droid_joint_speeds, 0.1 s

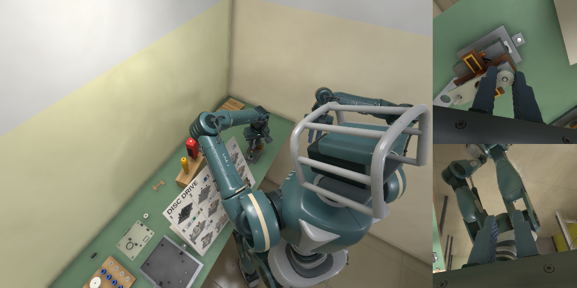R joints 101 62 -97 112 -55 100 -106, 321 -235 195, -46 18 -87, -36 -93 0, 20. L joints 114 11 -119 96 -67 66 70, 431 10 131, 0 0 -100, 7 100 0, 20. Torso joints 362. Base. Camera -100 368 958, 57 -18 -80, -31 -95 -1

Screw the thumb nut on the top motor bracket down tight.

[0.00, -0.01, 0.00, -0.01, 0.01, 0.01, 0.00, 0.82, -0.19, 0.10, 0.23, -0.01, -0.21, 0.20, -2.01, 1.00, -0.003, 0.000, 0.000, 0.00]
